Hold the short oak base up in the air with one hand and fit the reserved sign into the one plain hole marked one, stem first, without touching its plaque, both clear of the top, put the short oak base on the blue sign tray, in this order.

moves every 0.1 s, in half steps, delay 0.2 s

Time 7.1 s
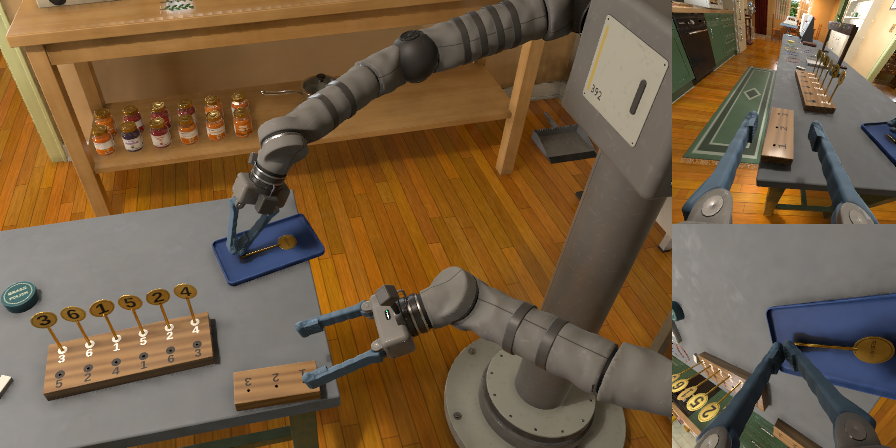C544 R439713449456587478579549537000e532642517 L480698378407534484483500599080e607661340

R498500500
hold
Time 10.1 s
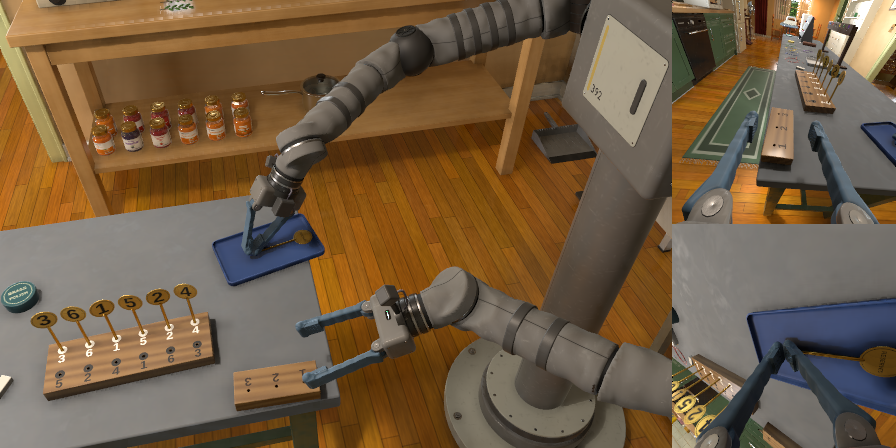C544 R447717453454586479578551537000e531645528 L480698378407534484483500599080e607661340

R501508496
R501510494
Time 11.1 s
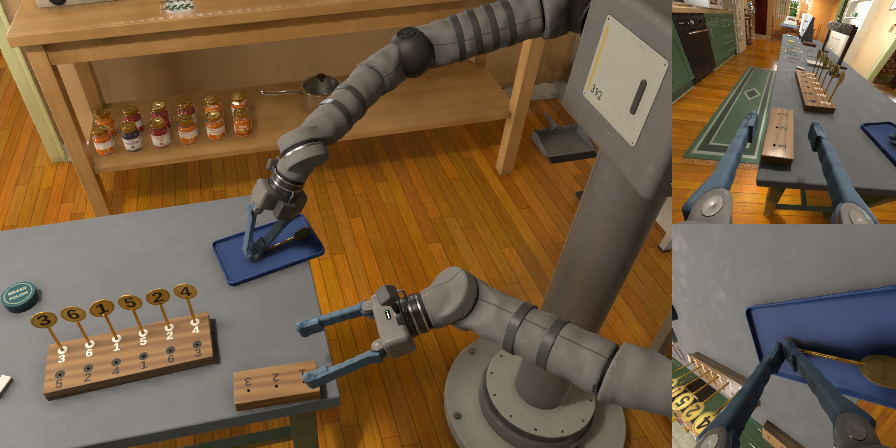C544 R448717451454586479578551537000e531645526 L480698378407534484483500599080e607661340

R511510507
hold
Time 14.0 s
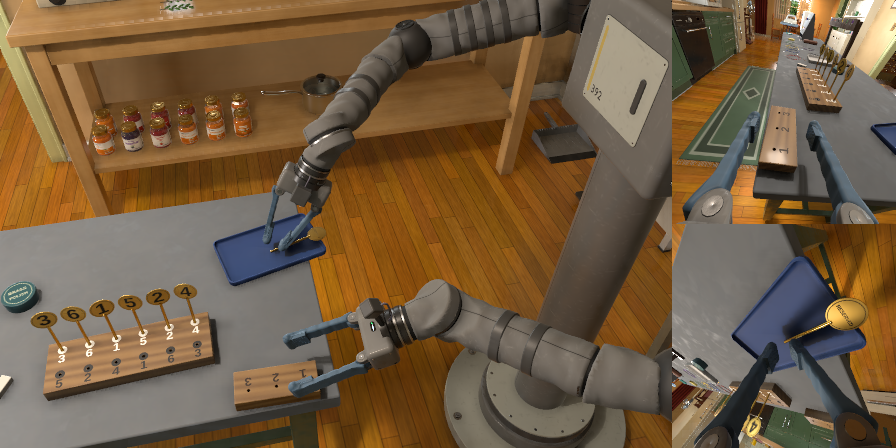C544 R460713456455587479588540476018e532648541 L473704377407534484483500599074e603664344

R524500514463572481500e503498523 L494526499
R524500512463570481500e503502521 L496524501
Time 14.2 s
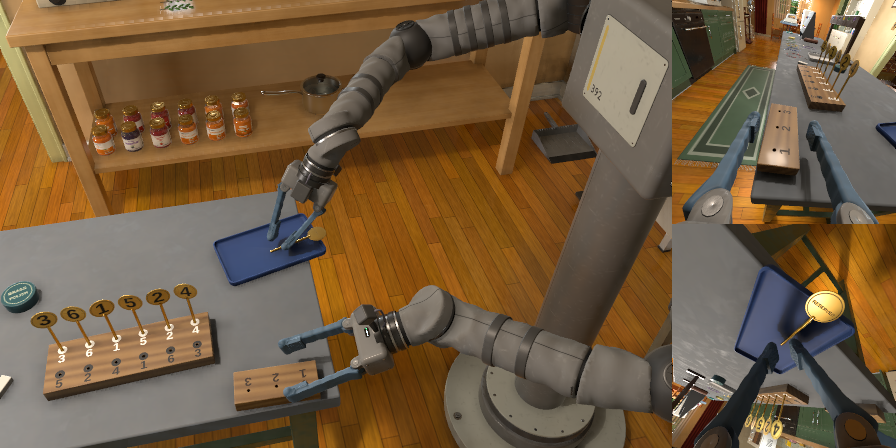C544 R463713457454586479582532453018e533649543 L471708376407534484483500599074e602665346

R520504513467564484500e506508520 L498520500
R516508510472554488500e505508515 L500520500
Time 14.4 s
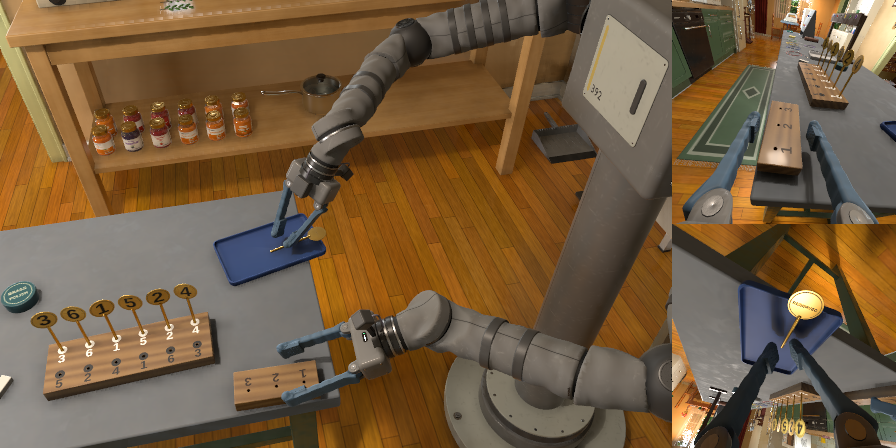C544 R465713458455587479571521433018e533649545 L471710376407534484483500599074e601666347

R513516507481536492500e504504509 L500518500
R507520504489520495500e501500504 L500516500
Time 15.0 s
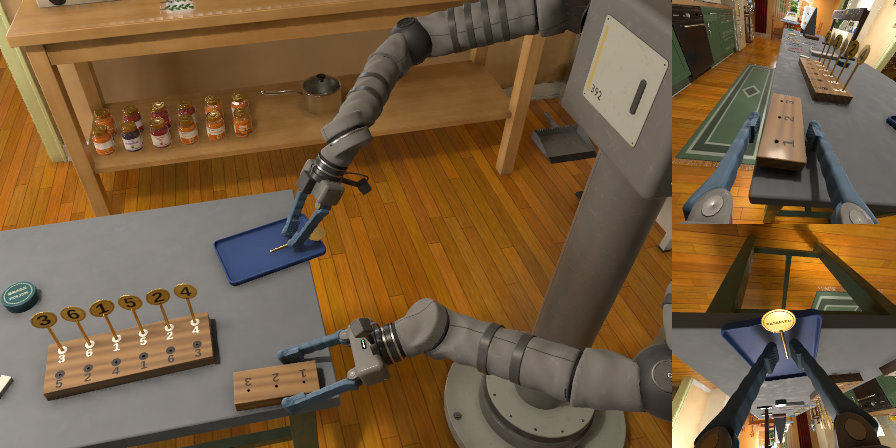C544 R468716460454586479542500409018e534650548 L471715376407534484483500599074e601668348

hold
R500502500500500500482 L500500500500500500460
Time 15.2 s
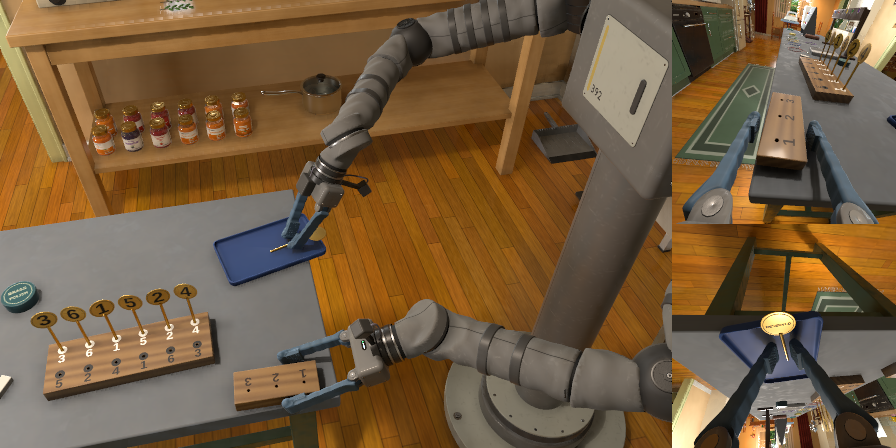C544 R468717460455587479542500409018e534650548 L471715376407534484483500599074e601669348

L500500500500500500460
L500500500500500500460
hold
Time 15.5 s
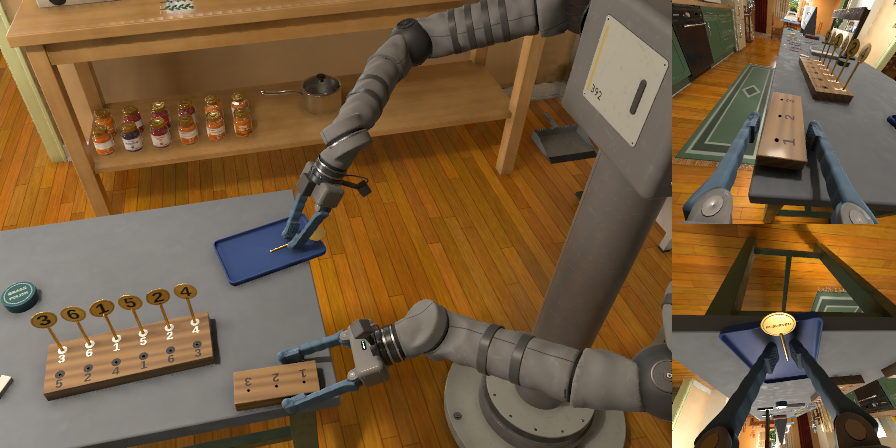C544 R468717460455587479542500409018e534650548 L471715376407534484483500599074e601669348

L500500500500500500460
L500500500500500500490
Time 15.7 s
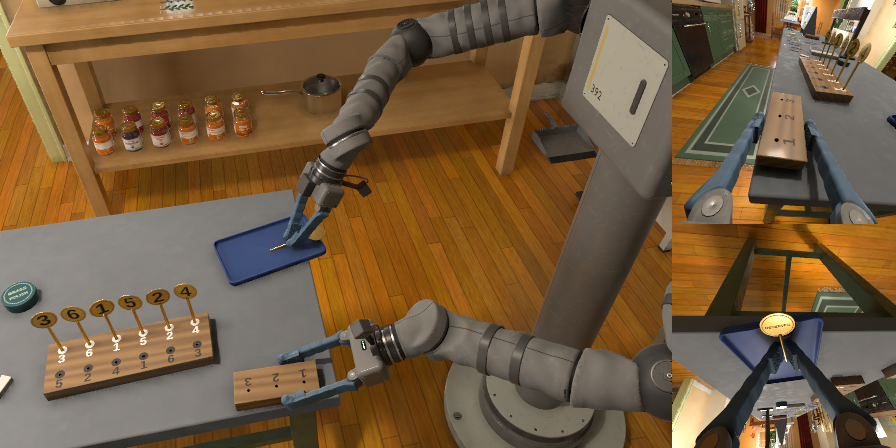C544 R468717460455587479542500409003e534650548 L471715376407534484483500599059e601669348

L500500500500500500490
L500500500500500500490
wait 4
R494482499 L500492500
R491464496498500498500 L500484500
R488440491495506493500 L500472500
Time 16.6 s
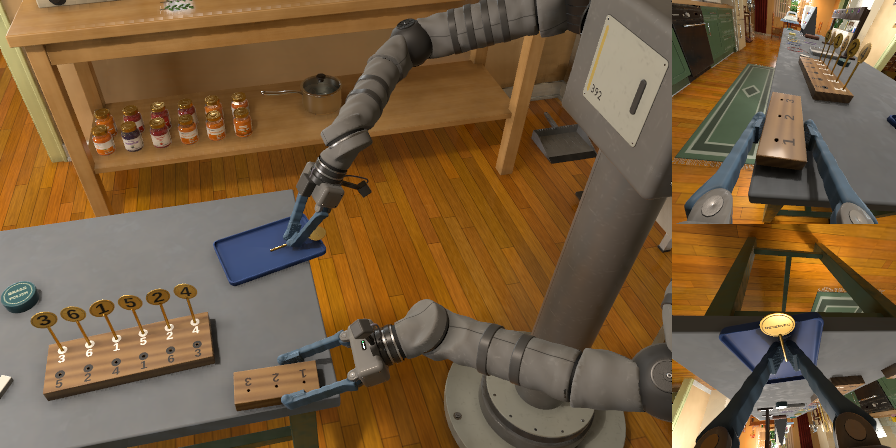C544 R468717460455587479542500409003e534650548 L471715376407534484483500599059e601669348

R489432487489514483500 L499464504
R492434482482526469500 L498456510498504500500
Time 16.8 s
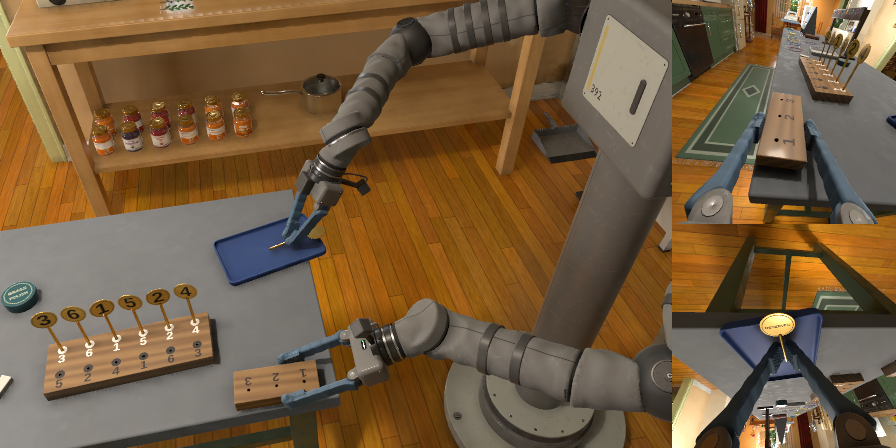C544 R467716460455587479542500409003e534649548 L471715376407534484483500599059e601668348

R498442481477536456500 L498452520498506500500
R505448479473542449500 L494454536496510499500
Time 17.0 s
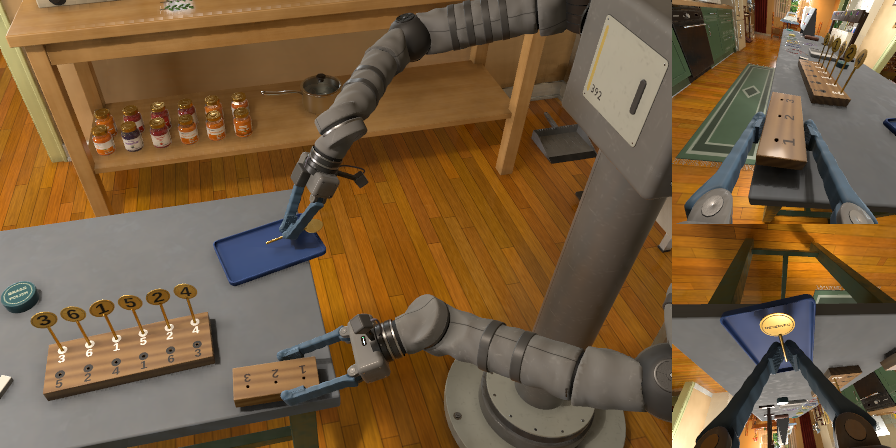C544 R466709459457588478539496408003e532646547 L471712377407534484483500599059e601667347

R507450477469546446500 L494460554496514499500
R507452477467546445500 L491464568494520499500
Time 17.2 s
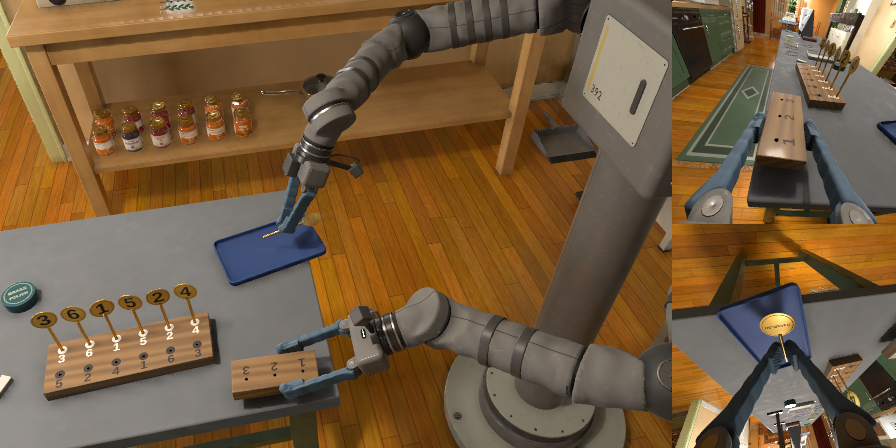C544 R466704457466591476529486405003e531643544 L470707378407534486485501599059e601665346

R507452477468546444500 L490470574492522498500
R507452477470546444500 L489470577492522498500
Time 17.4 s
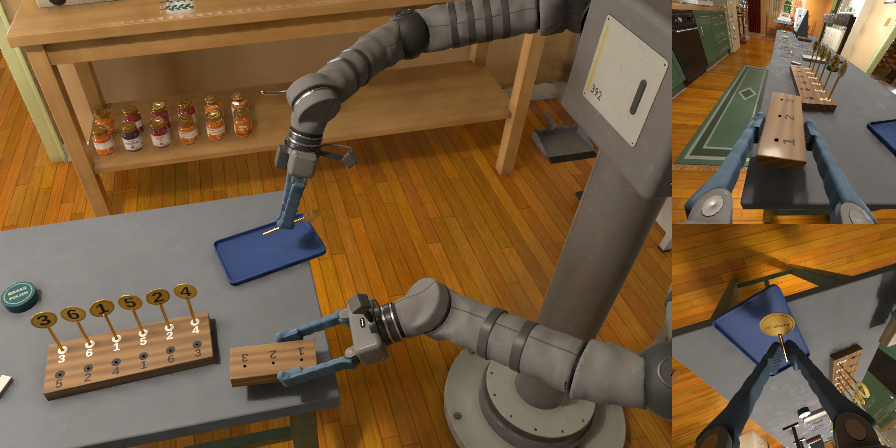C544 R466700456475593473517477404003e531642541 L470705380407534488487501599059e599663346

R507452477469546446500 L490472580493522496500
R505450477469546446500 L490470580493524496500
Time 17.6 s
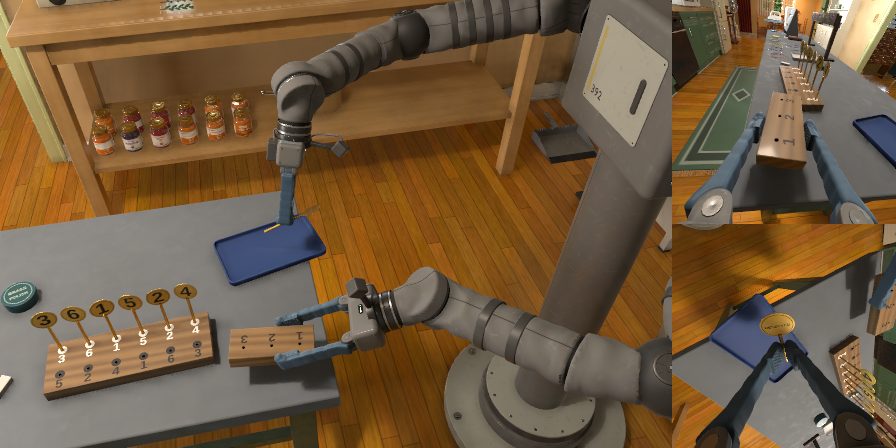C544 R467695453489593465493464407003e530641538 L469701388406535494495504600059e597662346

R505450477467546445500 L490470580493524496500
R503450476468546444500 L490472582492524498500
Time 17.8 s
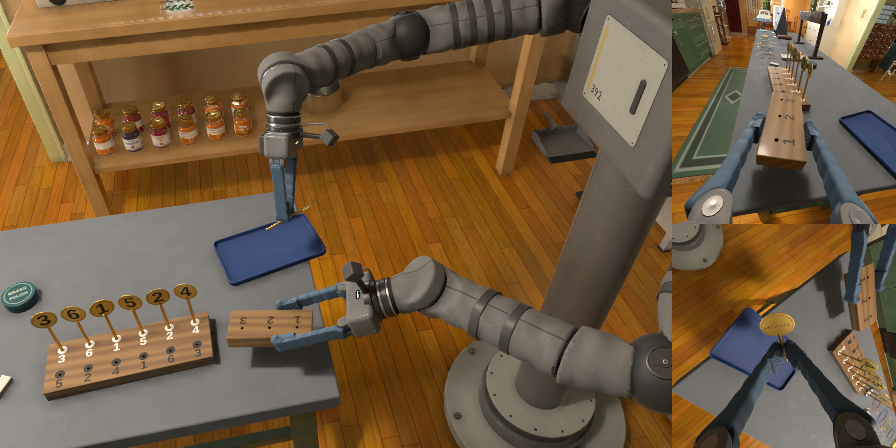C544 R468691451499590457474458413003e530640535 L468699395407536499501506600059e595660347

R503450476468546444500 L490472582492524498500
R503450476470546444500 L490470580492522498500
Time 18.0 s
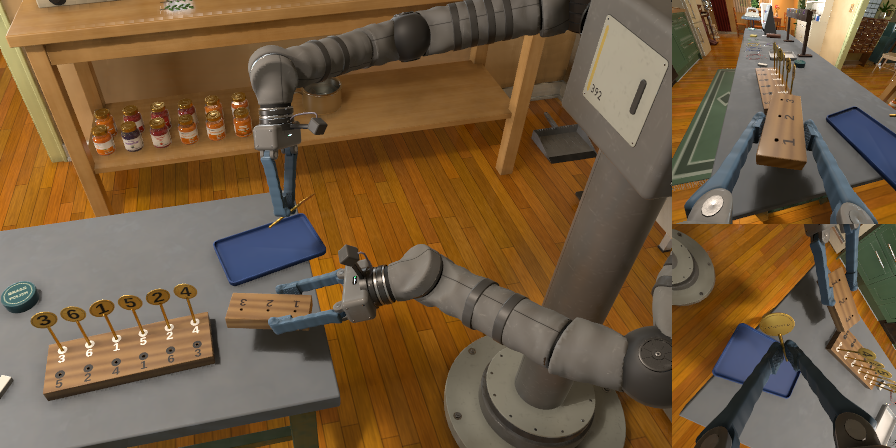C544 R468686449507585449455456422003e530639533 L467696402407537505509509599059e592658348

R503450476469546446500 L491470578495522497500
R503448478469548446500 L492472572495520497500
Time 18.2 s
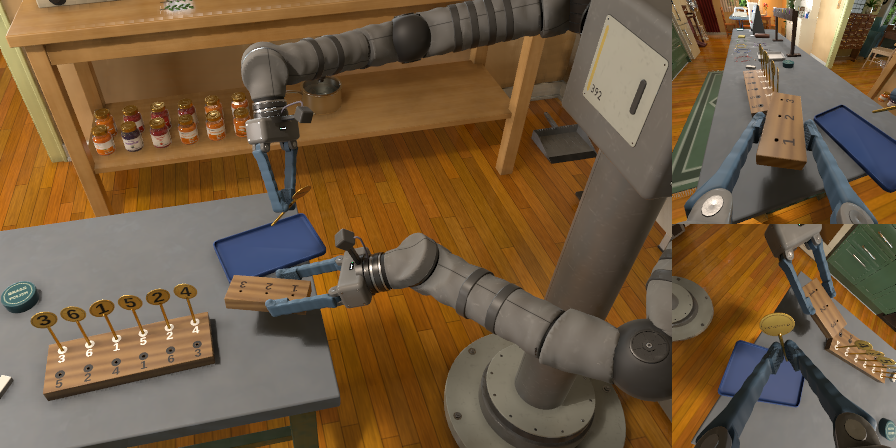C544 R468682447513578439438459434003e530640531 L466694409408537510516511598059e589656349

R501448478467548445500 L491478566495520497500
R501448478467546445500 L493482550496516499500
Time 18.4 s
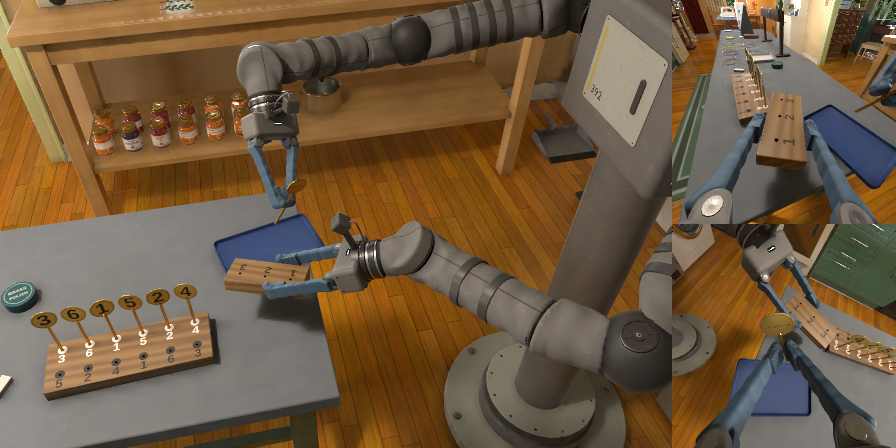C544 R469678445516570430423465447003e530641531 L465691416409538516522513597059e586653350

R500450473469544448500 L494486536496510499500
R502460462473536457500 L498492520498506500500
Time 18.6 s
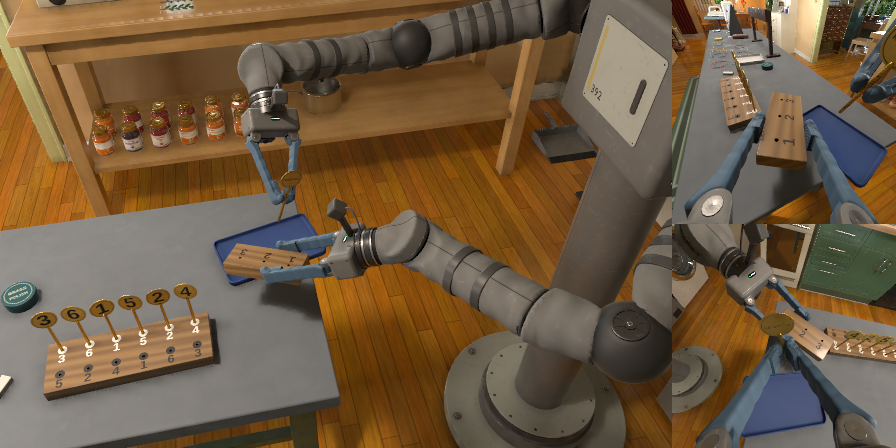C544 R469674443516563424414472458003e531645533 L465690421410539519526514595059e583650352

R504474446481528467500e517546479
R507494432488516481500
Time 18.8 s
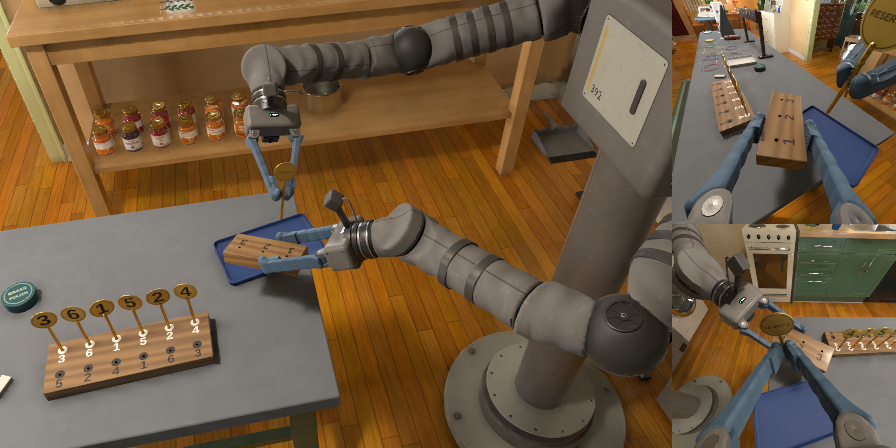C544 R469670441515553416405484473003e532649535 L464688425411540523531515594059e581648353

R508508428
R504522446
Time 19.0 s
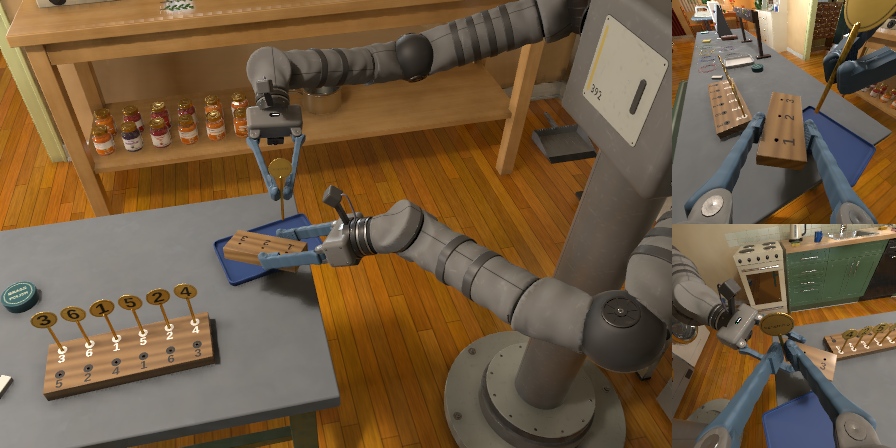C544 R469666438512545411401494484003e534653534 L464688427412540524533516593059e580648353

R502526466
R502526482
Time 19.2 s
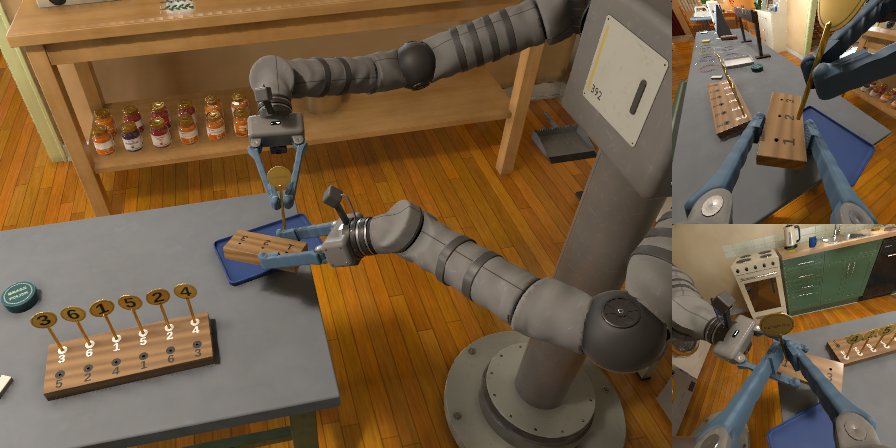C544 R470666430510541409401500489003e535655530 L464688427412540524533516593059e580648353

R502522492
R501514496
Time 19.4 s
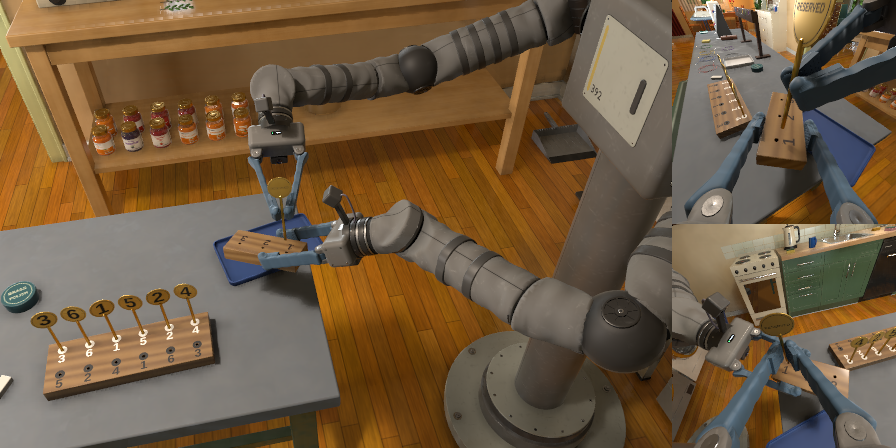C544 R470669426510541409401500489003e535656527 L464688427412540524533516593059e580648353

hold
hold
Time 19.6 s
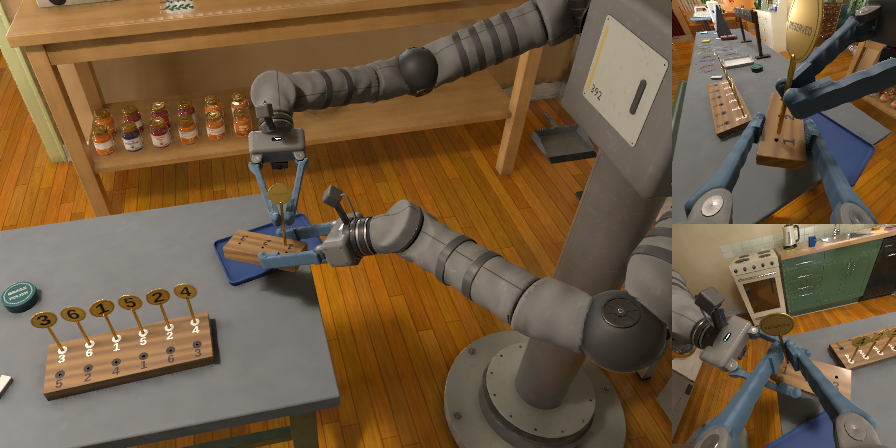C544 R470671426510541409401500489003e535656526 L464688427412540524533516593059e580648353

hold
hold
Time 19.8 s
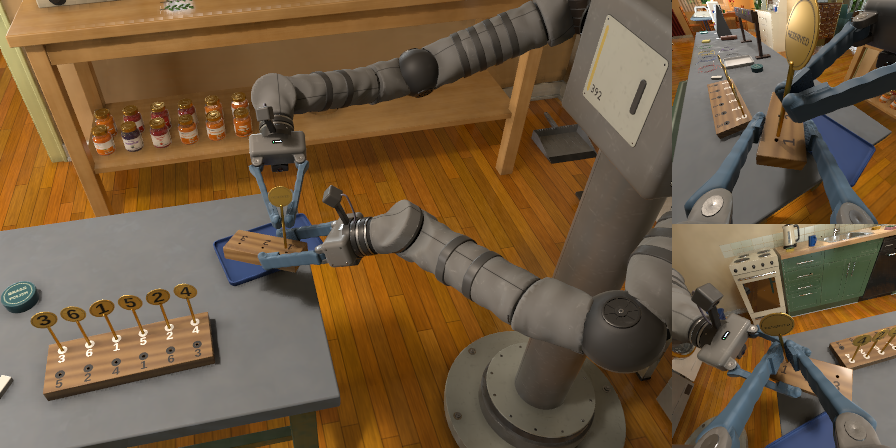C544 R470671425510541409401500489003e535657526 L464688427412540524533516593059e580648353

R500502498
R501504496502500500500
R501506496
hold
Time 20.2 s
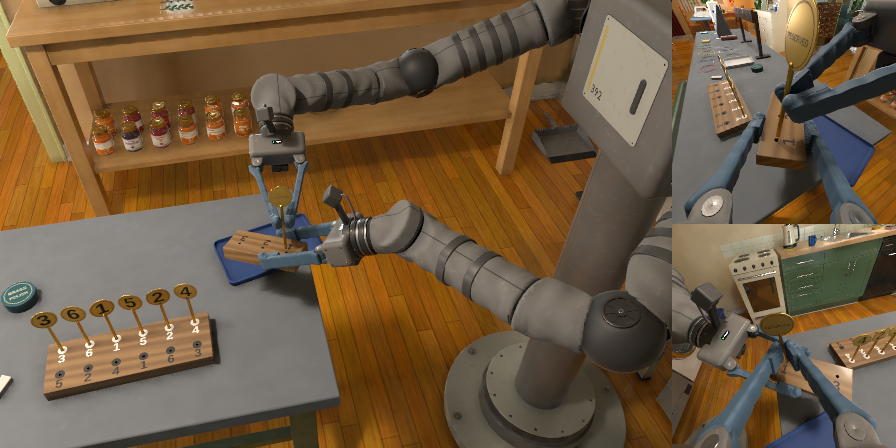C544 R470672425510541409401500489003e535657526 L464688427412540524533516593059e580648353

R500506498
R500506498
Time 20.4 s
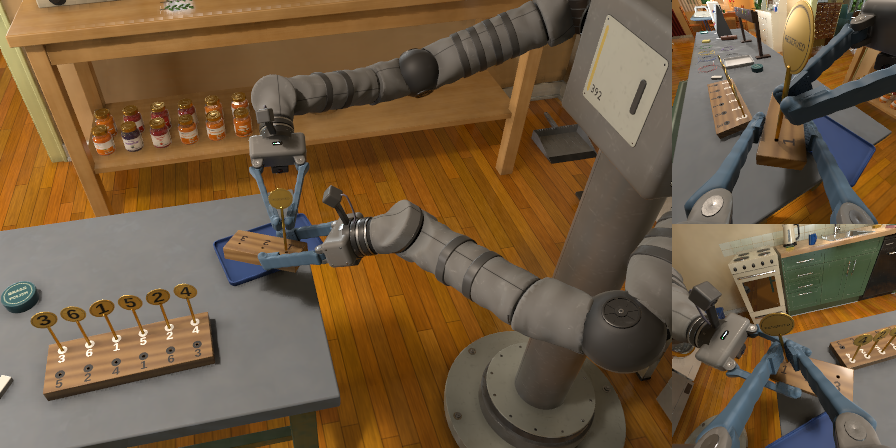C544 R470672425510541409401500489003e535656526 L464688427412540524533516593059e580648353

R500508498
R500506500
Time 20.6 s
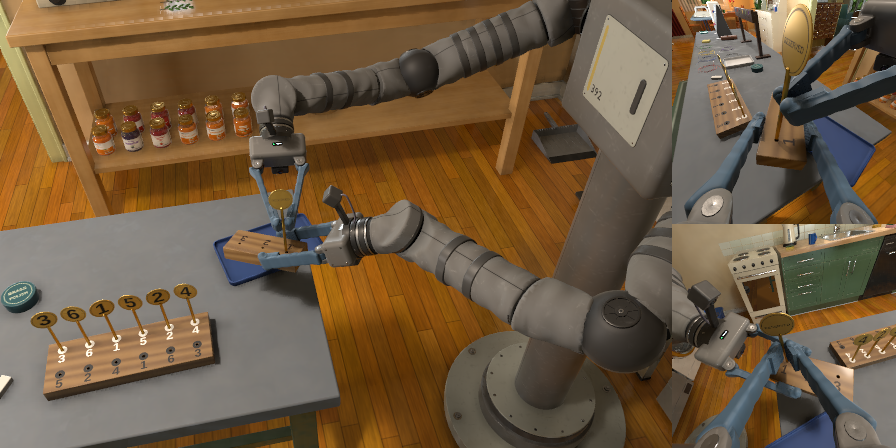C544 R470673425510541410401500489003e535656526 L464688427412540524533516593059e580648353

R500506500
R500508498
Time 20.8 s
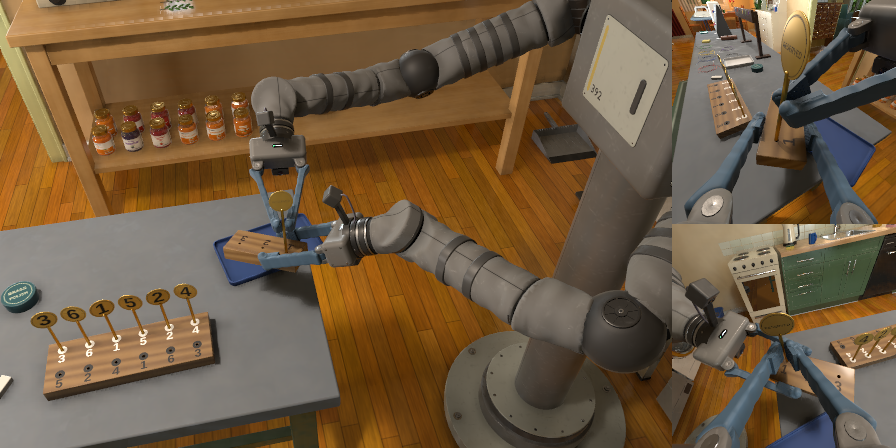C544 R470673425510541410401500489003e536657525 L464688427412540524533516593059e580648353

R500510498
R500510498
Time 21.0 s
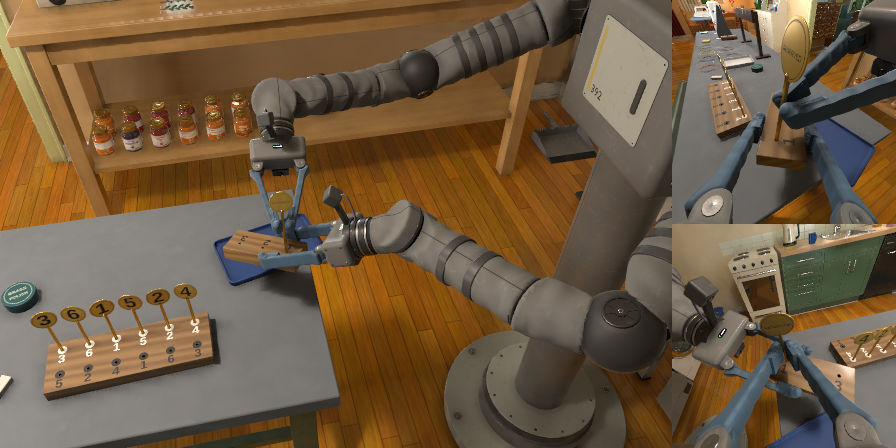C544 R470674425510541410401500489003e536657525 L464688427412540524533516593059e580648353

R500510498
R500512498
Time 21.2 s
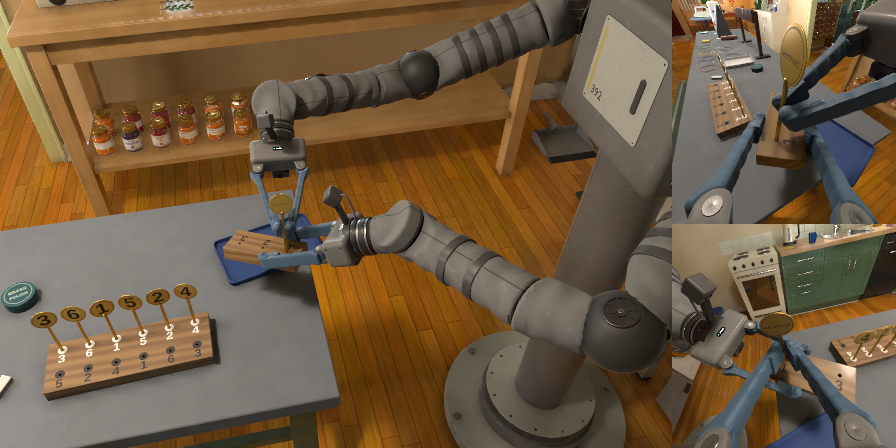C544 R470675424510541410401500489003e536657525 L464688427412540524533516593059e580648353

R500512498
R500512498
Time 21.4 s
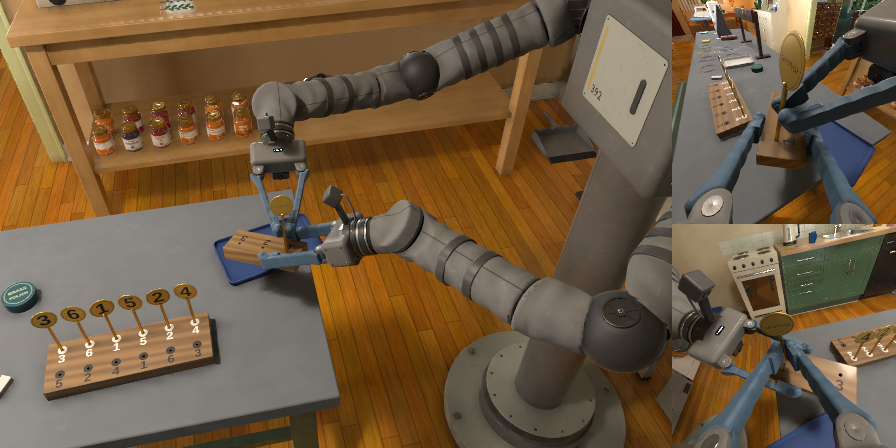C544 R470676424510541410401500489003e536657525 L464688427412540524533516593059e580648353

R500510498
R500508498
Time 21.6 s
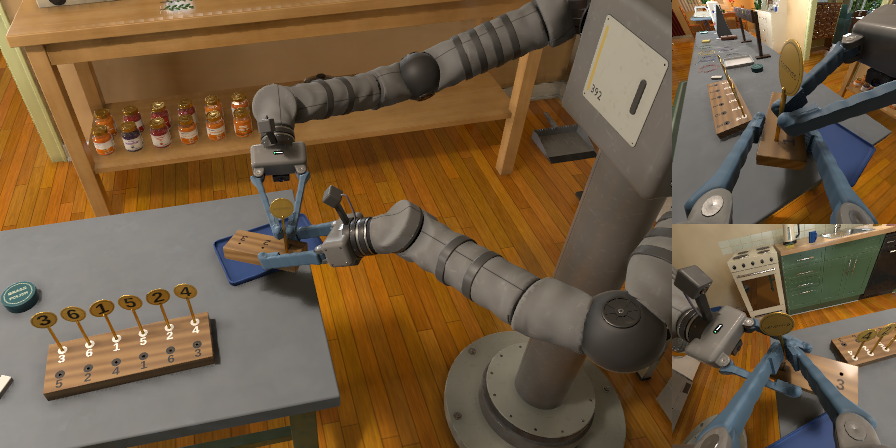C544 R470677424510541409401500489003e536658525 L464688427412540524533516593059e580648353

hold
R500502500
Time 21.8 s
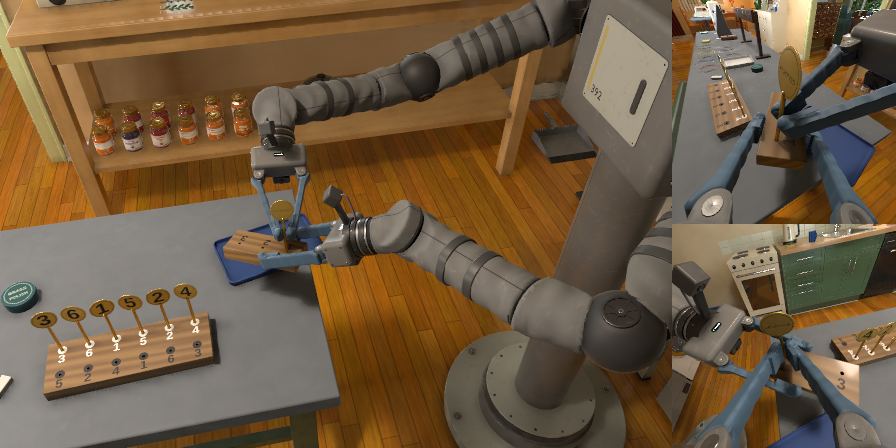C544 R470678424510541409401500489003e536658525 L464688427412540524533516593059e580648353

hold
hold
R500502500500500500519
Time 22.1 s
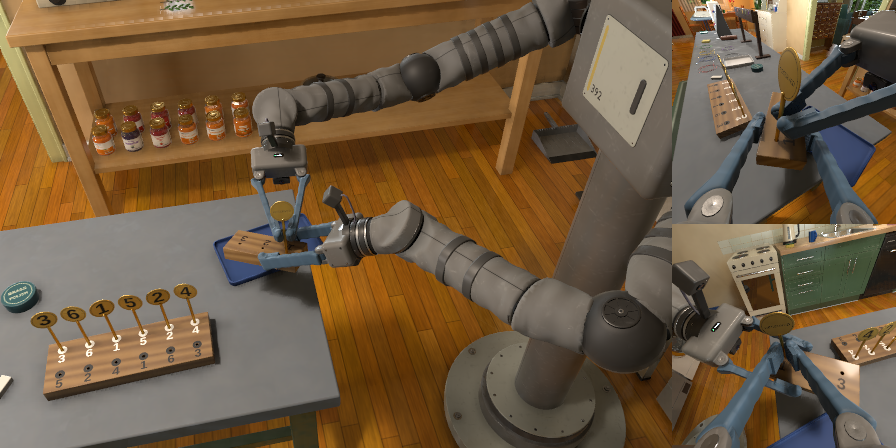C544 R470678424510541409401500489003e536658524 L464688427412540524533515593059e580648353

hold
hold
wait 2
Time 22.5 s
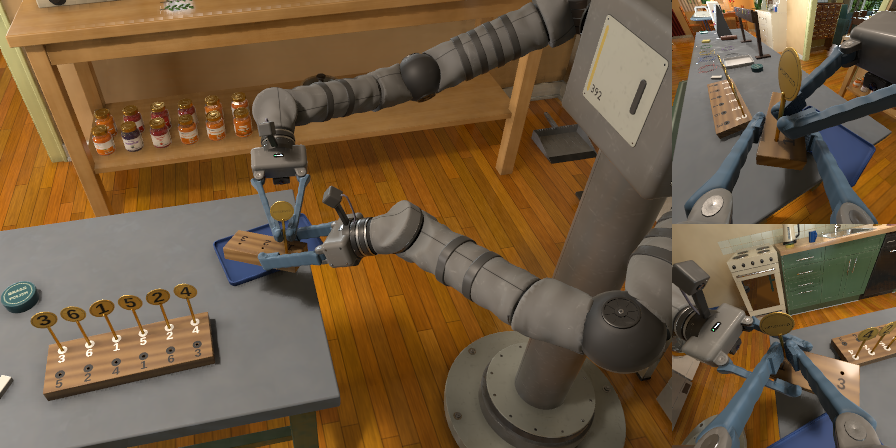C544 R470678424510541409401500489006e536658524 L464688427412540524533515593059e580648353

hold
hold
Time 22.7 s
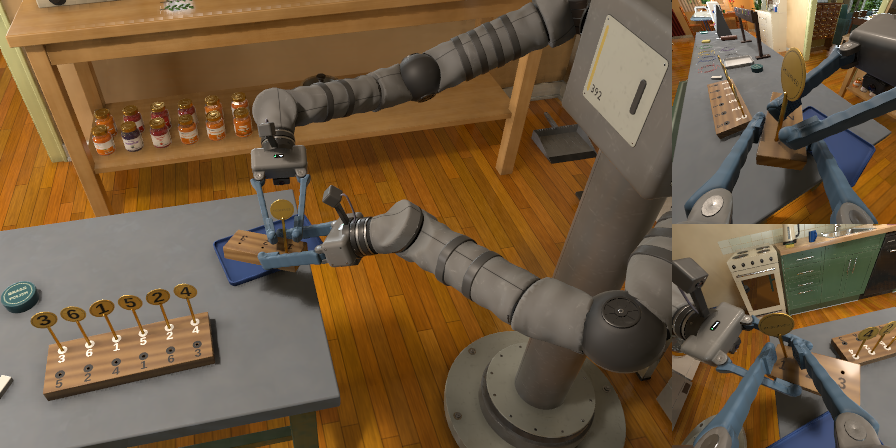C544 R470678424510541409401500489025e536658524 L464688427412540524533516593059e580648353

hold
R500496508
R499488524
R495480548
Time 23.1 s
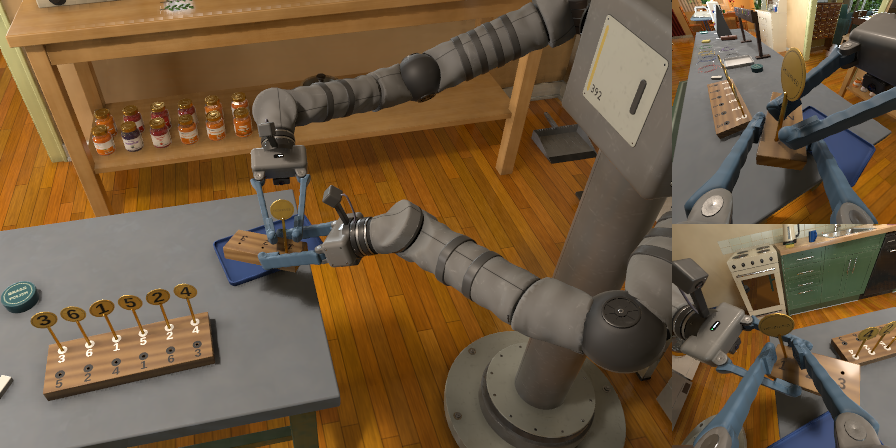C544 R470678424510541409401500489025e536658524 L464688427412540524533516593059e580648353

R494472572
R497466596 L498504510502492500500
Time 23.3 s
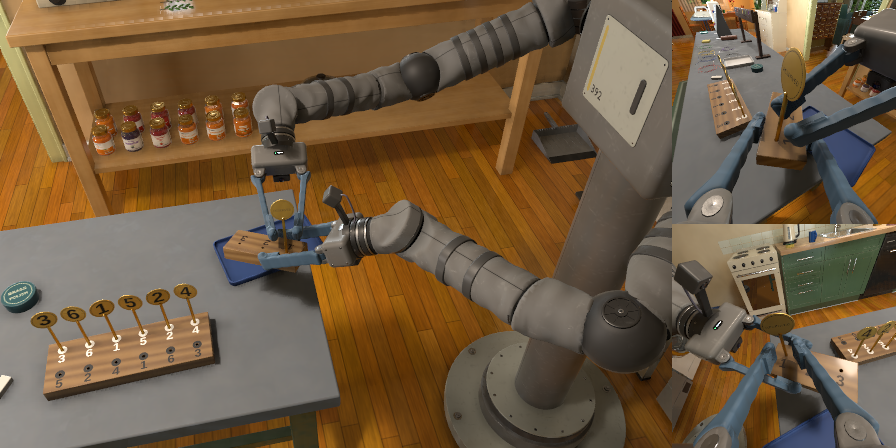C544 R470677426510541409401500489025e536658526 L464688427412540524533516593059e580648353

R503464622 L496514526503480503500
R508464639 L492530554507464504500
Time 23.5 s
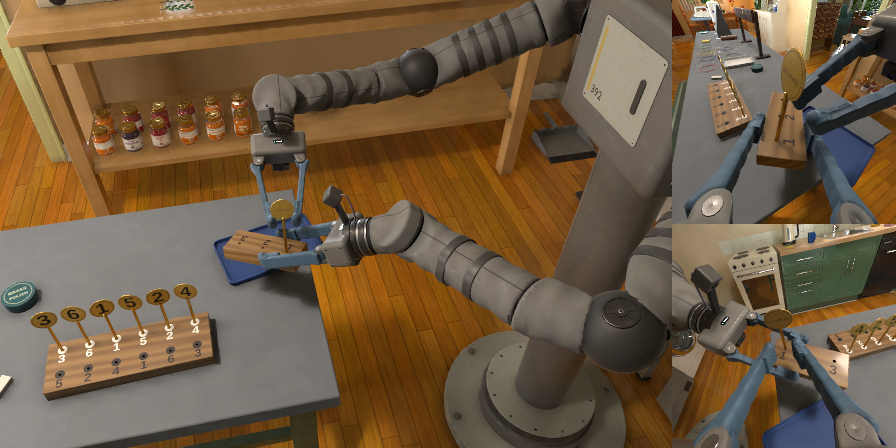C544 R470674433509541409401499489025e536659530 L464688427412540524533516593059e580648353

R511466652e520504611 L489544577509446506500
R514466655e523498610 L487554593512434509500
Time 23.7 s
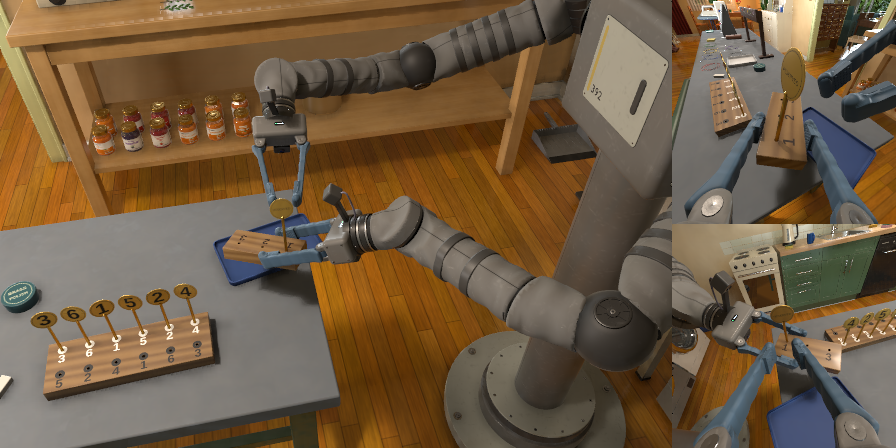C544 R470671443509542410401499490025e536659538 L463689429410540519527514595059e579650355

R514466657500498498500e525492606 L489558604514426509500
R513468644e524484594 L493560603514426509500
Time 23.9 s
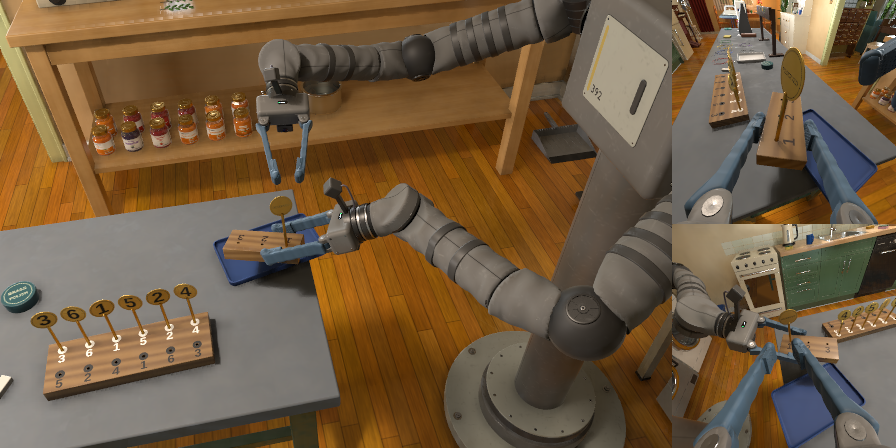C544 R470669453509542409400499490025e538660549 L462692434408539510516512598059e576658364

R510474619 L496558600514428509500
R508482582 L500558582510442508500
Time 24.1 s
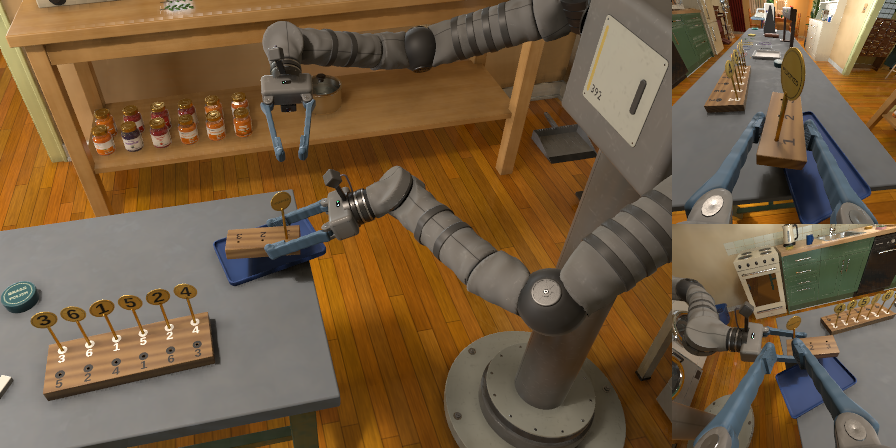C544 R472666467509542410401499490025e540659558 L460697442407537492495508600059e572669382

R505490542 L503556558507460506500
R503496515 L503552531
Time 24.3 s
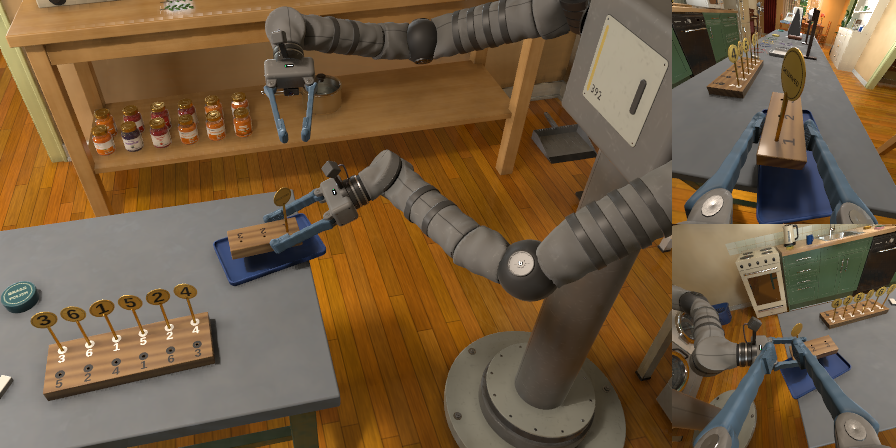C544 R473664478509542410401500490025e542658566 L460702451410535474473504596059e570676403

L501544513502492500500
L501536504500498500500
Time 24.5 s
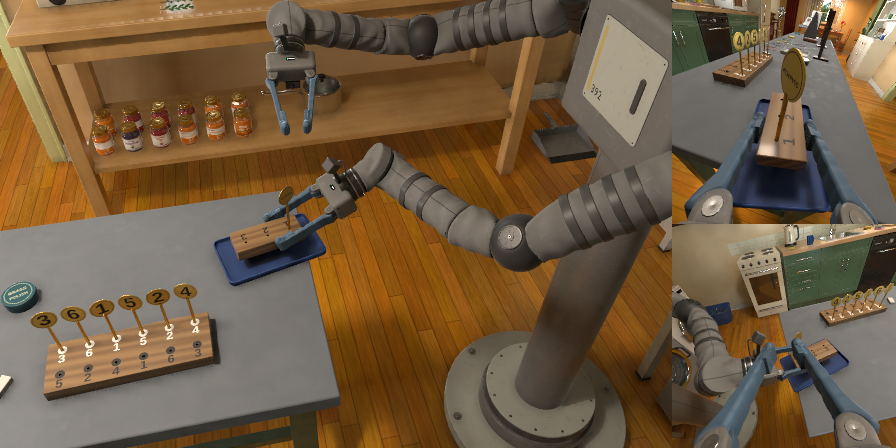C544 R473662484510542410401500489025e543657569 L460708458415534460458500591059e570677419

L502524500
L500514500
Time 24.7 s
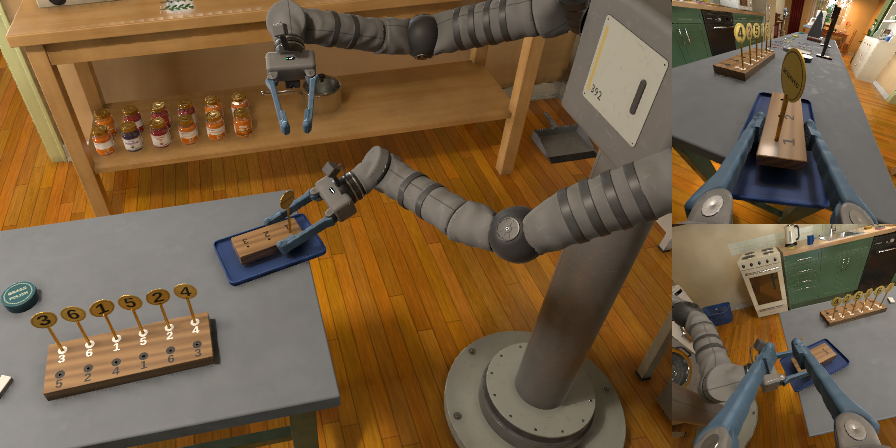C544 R473662484510542410401500489025e543657569 L460712458416534459456500590059e571677424

L500506502
R500500500
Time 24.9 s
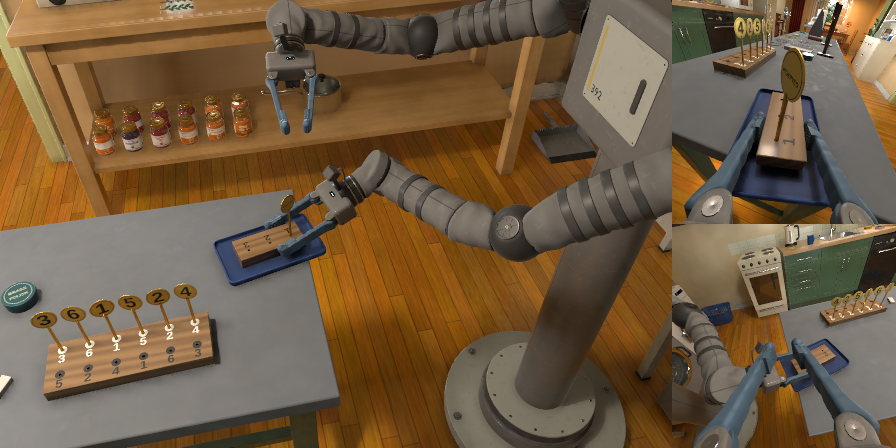C544 R473662484510542410401500489025e543657569 L460714458416534458456500590059e571677426

hold
hold
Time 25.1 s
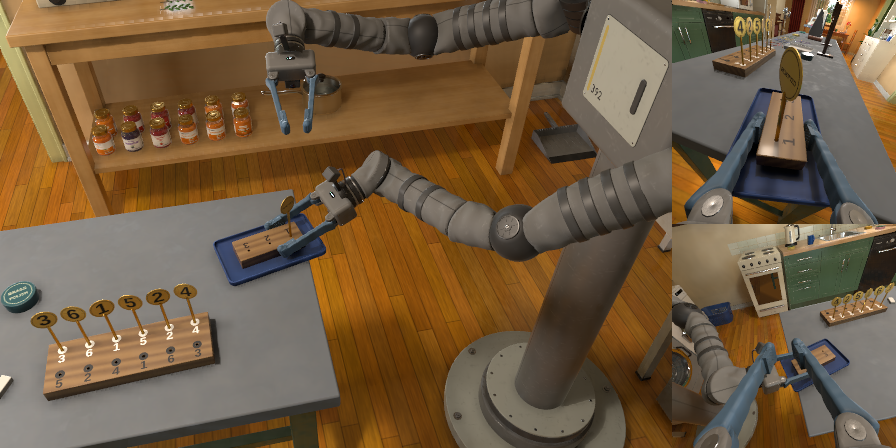C544 R473662484510542410401500489025e543657569 L460714459415534459456500590059e571677426

L500500500
hold
hold
hold
L500500500500500500517
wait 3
